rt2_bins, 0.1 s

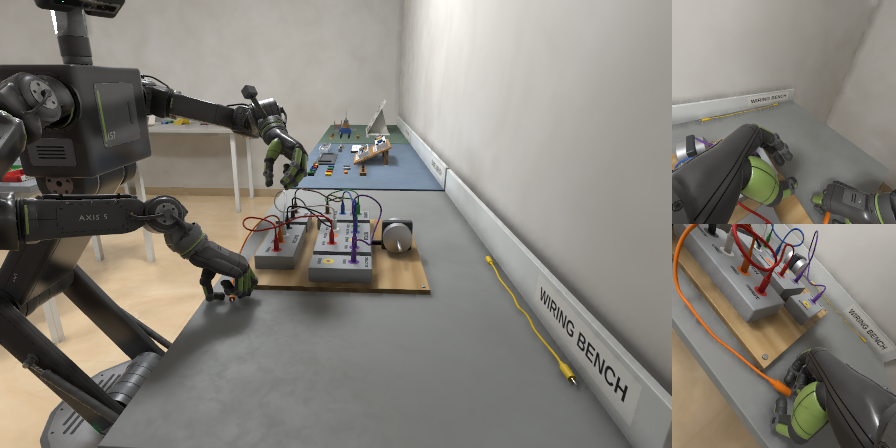R 439 -289 -14, 0 -1 -100, 95 32 0, 11, tips 18 28 106, 18 65 108, 6 43 74, -10 40 66, -22 39 60. L 521 -168 206, -18 -68 -71, -95 30 -4, 23, tips 15 -28 124, 24 -65 125, 6 -66 125, -10 -41 66, -21 -39 60. Base. Camera 695 -1005 407, -6 94 -33, 100 6 0

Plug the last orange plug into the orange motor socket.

0 128 128 128 128 128 128 237 128 132 128 129 124 128 128 128 128 128 128 128 128 128 128 128 128 128 128 128 128 194 128 128 128 128 128 128 128 128 128 128 128 128 128 128 128 128 128 128
